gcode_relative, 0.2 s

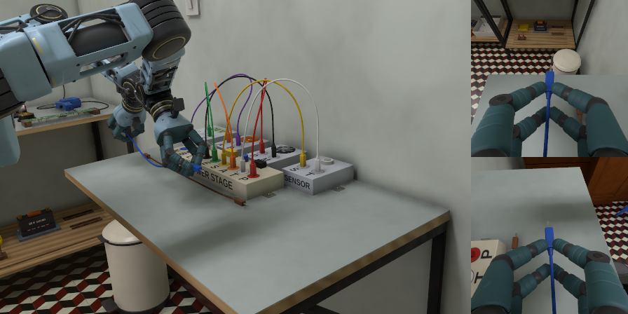R 432 -137 891, -4 -71 -70, -100 5 0, 4, tips 18 -9 129, 19 11 130, -19 5 128, -19 -4 128. L 450 278 890, 0 71 -70, 100 0 -1, 4, tips 18 9 129, 19 -11 130, -19 -4 128, -19 5 128. Base. Camera -4 -941 1199, 54 78 -30, 81 -58 -7

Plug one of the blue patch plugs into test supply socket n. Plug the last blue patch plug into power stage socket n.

T1 G91 G1 X-2.7 Y11.3 Z3.3 A6.9 B-0.5 C-3.3 S0.0
T2 G91 G1 X12.9 Y2.9 Z3.4 A-7.0 B0.2 C-0.5 S0.0
